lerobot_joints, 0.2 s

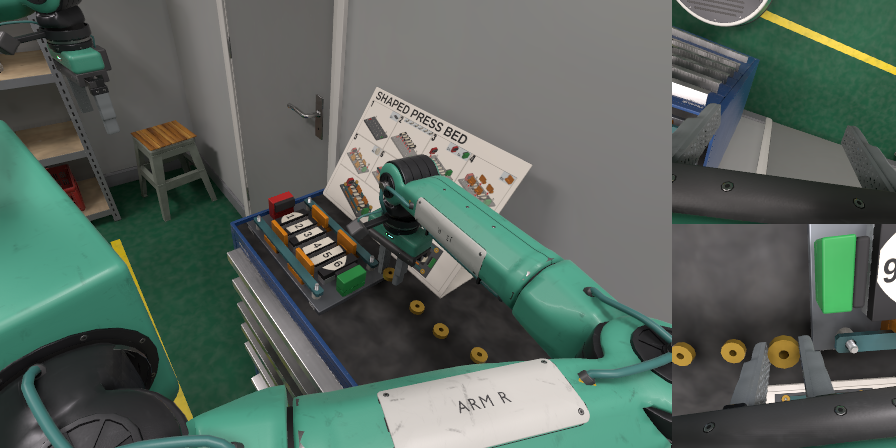R joints 91 38 -94 107 -90 87 -105, 553 -145 66, 0 -1 -100, 11 99 -1, 27. L joints 27 106 6 137 125 -101 47, 297 380 275, 0 0 -100, 0 100 0, 110. Torso joints 693. Base. Camera 108 -388 593, 58 50 -64, 69 -73 5
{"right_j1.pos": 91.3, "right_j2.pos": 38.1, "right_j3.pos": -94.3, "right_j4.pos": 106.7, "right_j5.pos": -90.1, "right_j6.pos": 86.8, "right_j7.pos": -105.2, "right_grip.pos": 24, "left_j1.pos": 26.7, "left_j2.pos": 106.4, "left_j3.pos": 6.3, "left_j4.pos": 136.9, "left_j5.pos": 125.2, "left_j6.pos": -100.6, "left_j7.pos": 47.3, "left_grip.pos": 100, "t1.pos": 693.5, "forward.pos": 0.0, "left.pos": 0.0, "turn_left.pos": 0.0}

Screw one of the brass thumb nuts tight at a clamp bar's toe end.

{"right_j1.pos": 93.5, "right_j2.pos": 36.9, "right_j3.pos": -93.4, "right_j4.pos": 110.7, "right_j5.pos": -87.9, "right_j6.pos": 87.8, "right_j7.pos": -117.6, "right_grip.pos": 15, "left_j1.pos": 26.6, "left_j2.pos": 106.4, "left_j3.pos": 6.3, "left_j4.pos": 136.8, "left_j5.pos": 125.2, "left_j6.pos": -100.6, "left_j7.pos": 47.2, "left_grip.pos": 100, "t1.pos": 693.1, "forward.pos": 0.0, "left.pos": 0.0, "turn_left.pos": 0.0}
